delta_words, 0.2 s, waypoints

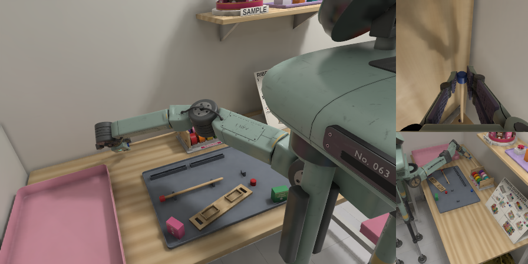R -360 608 951, -2 68 73, -28 -70 65, 20. Base. Camera 668, -4 51 86, 100 7 0

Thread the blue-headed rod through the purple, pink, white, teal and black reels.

R right 1 down 9 away 1 tipaway 0 close 9 B500500500
